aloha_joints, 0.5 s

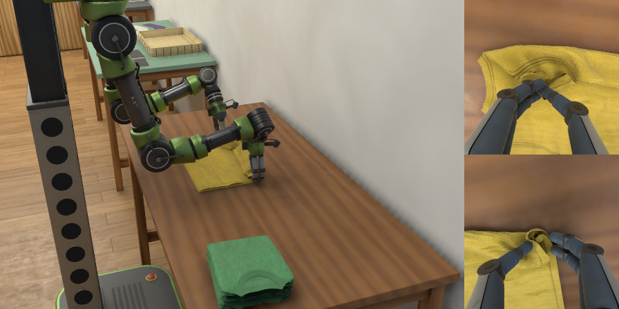R joints 1 7 97 40 -96 104, 517 -154 22, 0 1 -100, -12 -99 -1, 27, tips 0 -23 145, 12 21 147, -12 21 146. L joints 0 1 108 41 -98 97, 495 149 46, 14 0 -99, -1 -100 0, 0, tips 0 6 147, 12 -4 147, -12 -7 149. Torso joints 625. Base. Camera -49 -1675 876, 27 86 -43, 95 -31 -3
[-0.003, 0.022, 1.880, 0.709, -1.717, 1.691, 0.00, 0.000, 0.006, 0.147, 0.012, -0.004, 0.147, -0.012, -0.007, 0.149, 0.010, 0.126, 1.691, 0.704, -1.683, 1.809, 0.21, 0.000, -0.023, 0.145, 0.012, 0.021, 0.147, -0.012, 0.021, 0.146, 0.625, 0.000, 0.000, 0.000]

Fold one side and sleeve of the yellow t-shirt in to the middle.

[-0.003, 0.022, 1.880, 0.709, -1.717, 1.691, 0.00, 0.000, -0.030, 0.122, 0.012, 0.022, 0.131, -0.012, 0.025, 0.129, 0.048, 0.135, 1.678, 0.712, -1.716, 1.770, 0.22, 0.000, -0.022, 0.145, 0.012, 0.022, 0.146, -0.012, 0.022, 0.146, 0.625, 0.000, 0.000, 0.000]
